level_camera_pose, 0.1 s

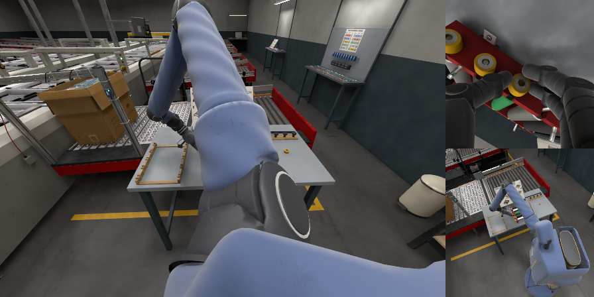R -93 597 743, 64 76 -11, -34 41 84, 17, tips 0 -22 177, 15 13 175, -15 24 179. Base. Head -74 37. Camera 653, 0 60 80, 100 0 0
R477649436564576489466541584017t500500500i500500500m500500500 B500500500 E500500

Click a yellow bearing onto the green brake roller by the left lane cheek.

R478649436565576489466541584003t500508497i500502500m500485495
